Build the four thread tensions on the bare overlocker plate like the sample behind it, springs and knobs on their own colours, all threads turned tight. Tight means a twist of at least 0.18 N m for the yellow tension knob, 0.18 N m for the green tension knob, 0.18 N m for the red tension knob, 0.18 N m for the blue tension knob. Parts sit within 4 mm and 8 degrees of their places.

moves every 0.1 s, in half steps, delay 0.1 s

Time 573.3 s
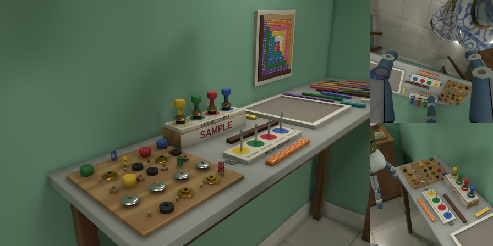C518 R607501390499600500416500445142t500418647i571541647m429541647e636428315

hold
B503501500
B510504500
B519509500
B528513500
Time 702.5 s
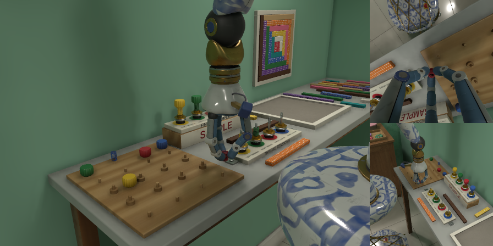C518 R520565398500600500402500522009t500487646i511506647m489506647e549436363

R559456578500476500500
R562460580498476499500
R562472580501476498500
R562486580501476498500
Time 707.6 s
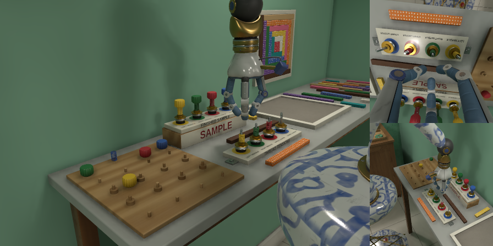C518 R533557434501600500406501467023t500480647i517510647m483510646e555439378

R399500471500488500500
R399500471500486500500
R399500471501486503500e454516489
R402500471501488503500
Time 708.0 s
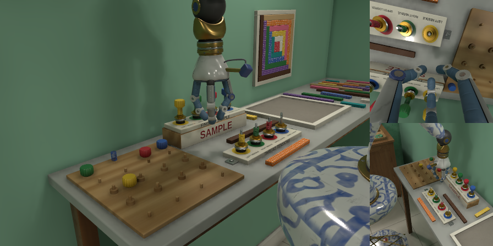C518 R512556428501600500409501458023t500480647i517510647m483510646e547442377

R400500470502488501500
R399500471500488500500
R399500471499488502500
R401500472499488502500
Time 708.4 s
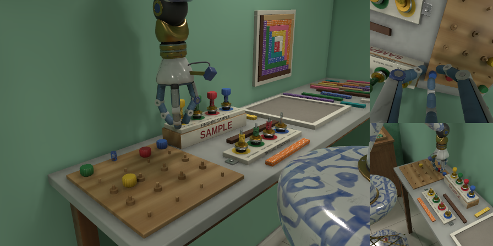C518 R491557422501600500413501451023t500480647i517510647m483510646e537446375

R402502471502488501500
R400508470502486501500
R403526472501486503500
R413544476499488502500
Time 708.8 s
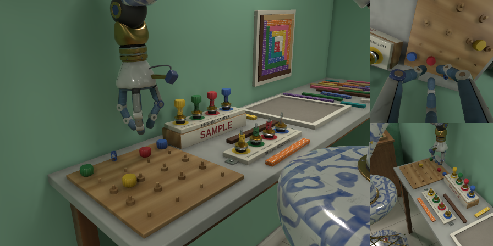C518 R470557416501600500418501443023t500480647i517510647m483510646e527454375

R437546482500492500500
R463536490502494501500
R486518496
hold
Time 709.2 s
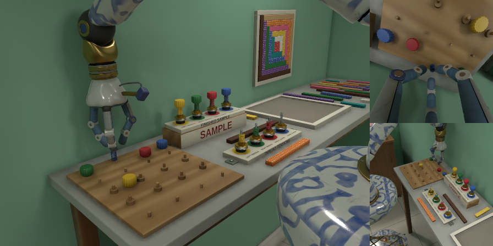C518 R457566412501600500422501437023t500480647i517510647m483510646e518465376

hold
hold
hold
R502506501
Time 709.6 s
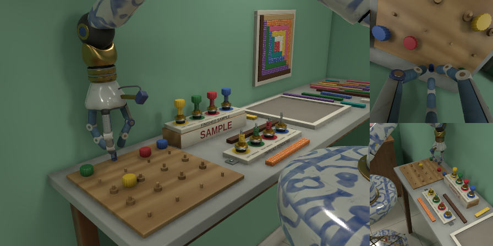C518 R456566412500600500422501437023t500480647i517510647m483510646e518465376

R502512501
R502518501
R500518500
R500516500
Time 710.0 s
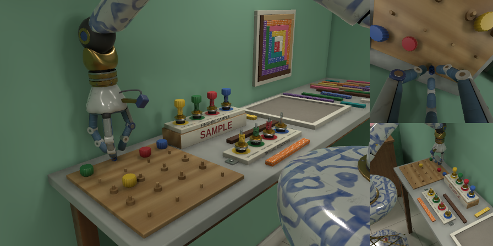C518 R456569413501600500422501437023t500480647i517510647m483510646e517466376

R500512500t500503500i497498499m502499500
R500506500t500505500i495497499m504498500
R500502500t500505500i495497500
Rt500505500i496498500m504498500
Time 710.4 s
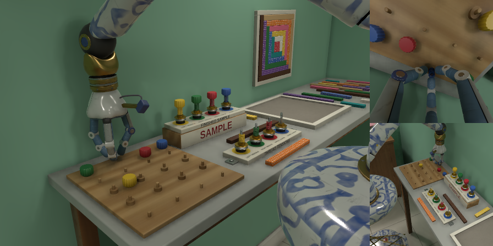C518 R456571413500600500422501437017t500484647i514508646m485509646e516467376

Rt500505500i496497500m504498500
R500500500t500505500i496497500m504498500
Rt500501499i499499499m501499499
R500498500t500504497i494497496m505496496
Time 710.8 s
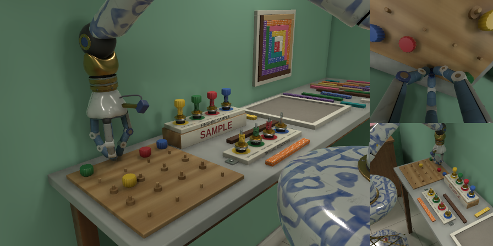C518 R456571413500600501422501437010t500488647i511506648m487508647e516467376

R502490501m506496496
R508474503
R529446510500504500500m505497498
R553426518500508500500e543442490
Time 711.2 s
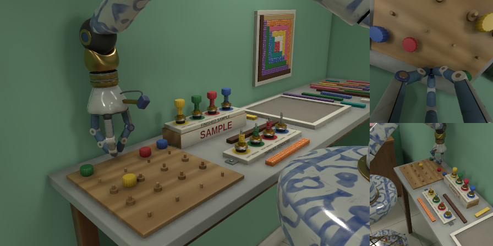C518 R457568413500600500422501437009t500488646i510506646m488507646e517466376

R578434528500510500500e553436492
R595456534498512499500e558442500
R604478538498512499500e556452506
R608492540498512499500
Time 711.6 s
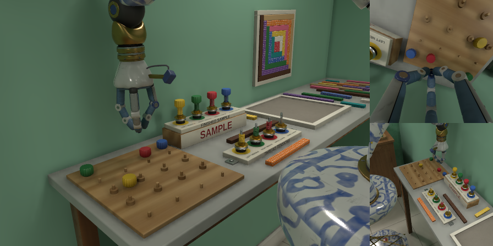C518 R474556419500600500418500443009t500488646i510506646m487507646e528454375

R606500539498512499500
R606500539498512499500
R605500536501512498500
R605498536501512498500
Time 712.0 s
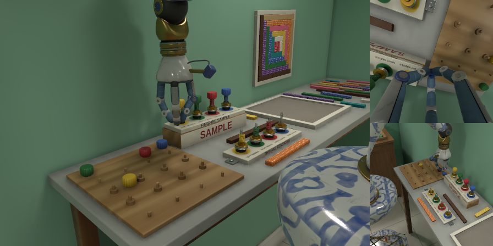C518 R496556427500600500413500451009t500488646i510506646m487507646e539446377

R605498536501512498500i496498498m506497497
R606500539498512499500
R604500538498512499500
R604500538498512499500
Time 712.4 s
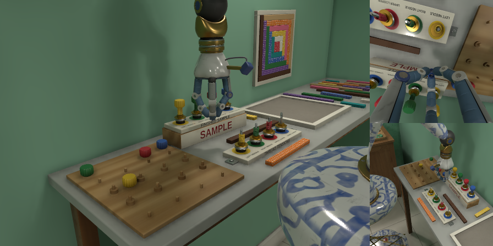C518 R518556434500600500409500458009t500488646i510506646m488507646e549442379

R605498536501512498500
R607498538501512498500e531494511
R605498536501512498500
R604500538500512500500
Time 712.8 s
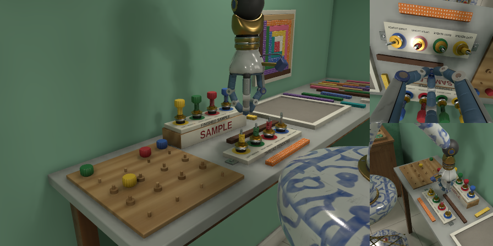C518 R540556442500600500406500466009t500488646i510506646m488507646e557440382

R600500538500510500500
R593500533500510500500
R567500523501508498500
R537500513501506498500
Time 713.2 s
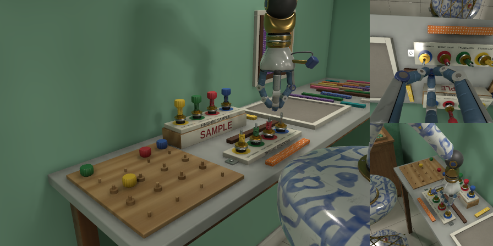C518 R560556449500600500403500474009t500488646i510506646m488507646e564441386

R514500504
hold
hold
R499498502
hold
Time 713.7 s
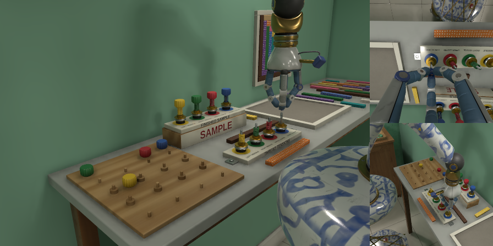C518 R563556450500600500403500475009t500488646i510506646m488507646e566441387

R500500500
R503504499t500503499i495499498m506496497
R504506498
R504506498
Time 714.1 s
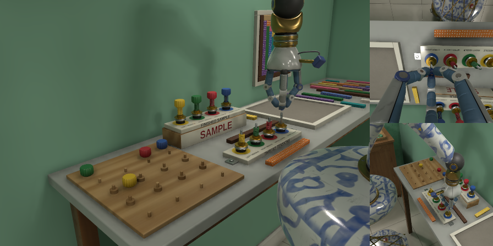C518 R563556450500600500403500475009t500488646i510506646m488507646e566441387

R501506498
R500506500
R500506500
R500504500
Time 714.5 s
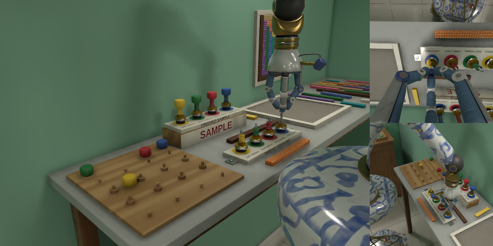C518 R564557450500600500403500475009t500488646i510507646m488507646e566441388

R500504500
hold
hold
hold
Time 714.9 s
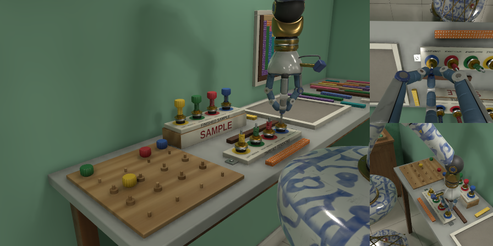C518 R564558450500600500403500475009t500488646i510507646m488507646e566442388

R501508498
R501516498
R500524500
R500526500
R500522500
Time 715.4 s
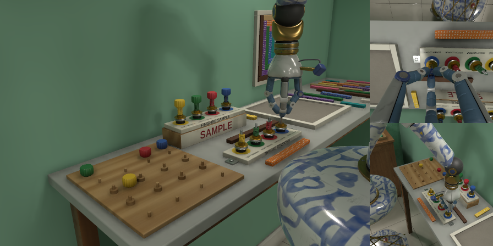C518 R564561450500600500403500475009t500488646i510507646m488507646e566443390

R500516500t500503499i497498499m505498498
R500510500t500501500i499499500m502499500
Rt500499500i500501500m499500500
Rt500498500i501501500m499500500
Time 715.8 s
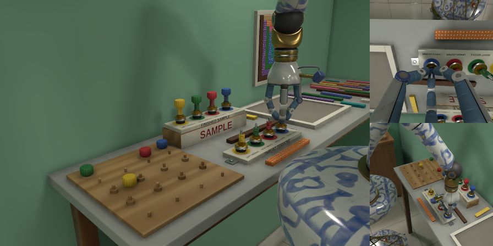C518 R564565450500600500403500475010t500488647i511506647m487507647e565444392

R500500500i502501499m498501499
Rt500497500i502501500m498501500
Rt500495500i504503500m496503500
Rt500495500i504502500m497502500
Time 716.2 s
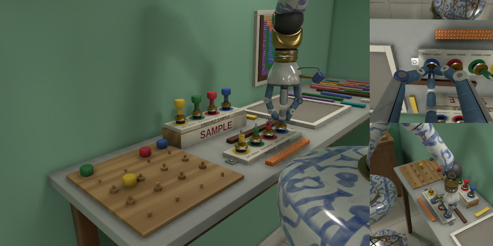C518 R564565450500600500403500475014t500485647i512508646m485508646e565445392

Ri504502500
R500496500t500497500i504502500m498501500
R498486499500502500500t500494500i506503500m495503500
R490472493500508500500
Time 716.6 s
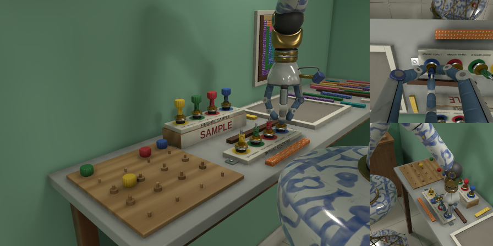C518 R564565450500600500403500475024t500480647i517510646m482510646e565444392

R469458477500518500500
R447456460500528500500
R427472447500534500500
R414490438498538499500
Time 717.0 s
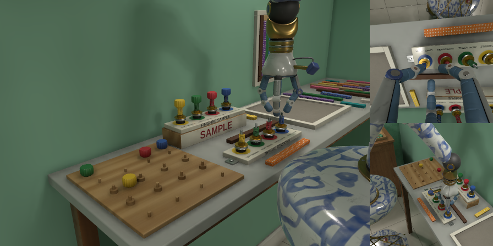C518 R558558445500600501401500487034t500475647i521512646m478513646e563440385

R409498435498540499500e459490456
R410500433499540502500e459492456
R410500433499538502500e466494458
R409500435499538502500
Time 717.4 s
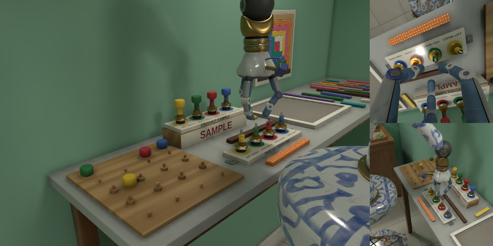C518 R540556432501600500401501515034t500475647i522513646m478513646e555438375

R409500435500538500500
R409500435500540500500
R409500435500540500500
R409500435499538502500
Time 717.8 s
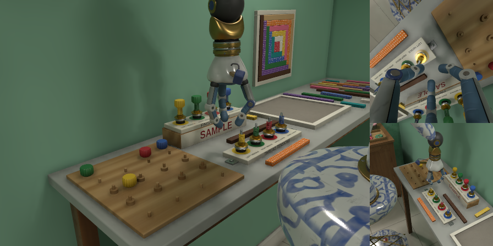C518 R521556419501600500409501541034t500475647i522513646m478513646e548437367

R410498433501536503500
R410498433501530503500
R410500433499518502500
R409502435499508502500
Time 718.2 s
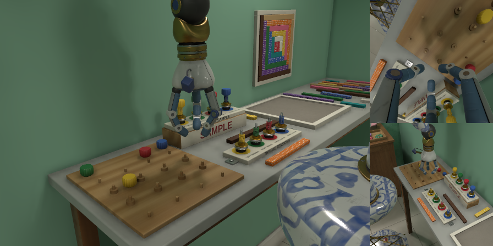C518 R502556405500600500422500563034t500475647i522513646m478513646e541439360

R409502435e457518467
R412510434500500500500
R414530438
R426546446
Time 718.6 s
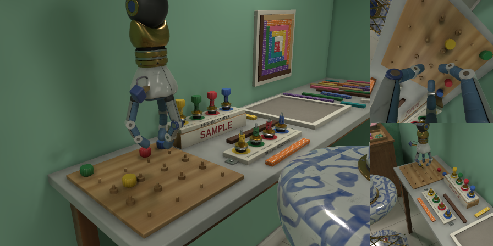C518 R483557391501600500425501566034t500475647i522513646m478513646e532443354

R448546463
R473532480
R490514493
hold
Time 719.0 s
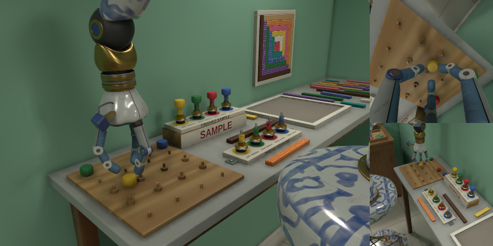C518 R471566383501600500425501566034t500475647i522513646m478513646e523450351

R500500500
hold
R500502500
R500508500
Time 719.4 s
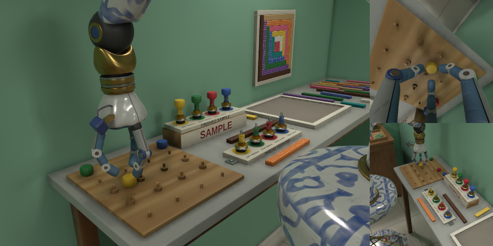C518 R471566383500600500425500566034t500475647i522513646m478513646e523450351

R502514501
R502518501
R502520501
R500516500
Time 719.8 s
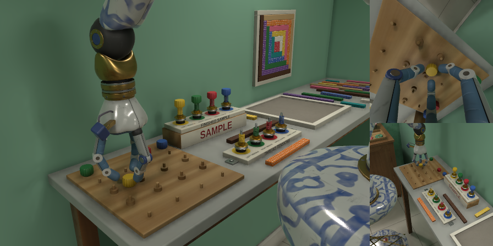C518 R471569383500600500425501566034t500475647i522513646m478513646e522451352

R500512500t500504500i497498500m503498500
R500506500t500510500i492496500m508496500
Rt500502500i499499500m501499500
Rt500505498i494496498m506496498
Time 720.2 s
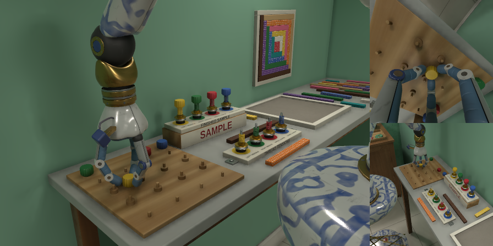C518 R471572383500600500425501566025t500481647i518511647m482511647e520452353

Rt500508496i490494495m510494495
R500500500t500511495i486492493m514492493
hold
R500496500i488493494
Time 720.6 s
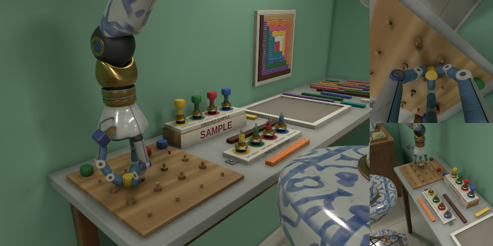C518 R471572383500600500425500566021t500482646i517509646m483509646e520452353

R500486500m512494494
R505470503500498500500
R519442511500488500500
R536426522500478500500
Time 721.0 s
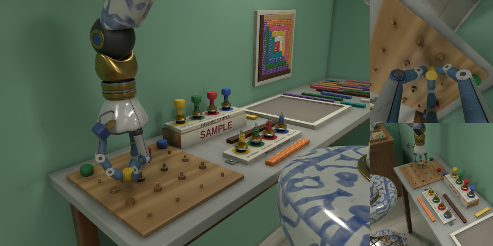C518 R471568383500600500424500564021t500482646i517509646m484509645e522451352

R561436535500470500500
R579462548498466499500
R587484553498462499500
R589494554499462497500
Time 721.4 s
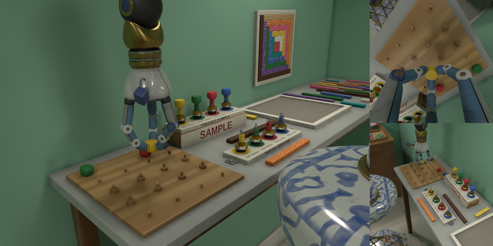C518 R485556391500600500411500546021t500482646i517509646m484509645e534442355

R588498551501462498500
R589500554501462498500
R590500553498462499500e537488520
R589500554498462499500
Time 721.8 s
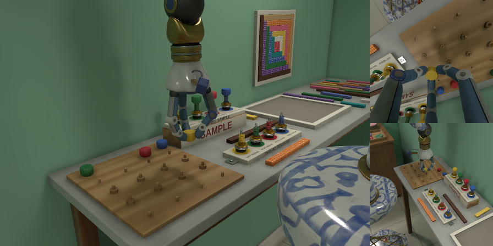C518 R503556402500600500402500520021t500482646i517509646m484509645e544437361

R588498551501462498500
R587498553501462498500
R584500551501462498500
R574500544499466497500t500509496m511493494
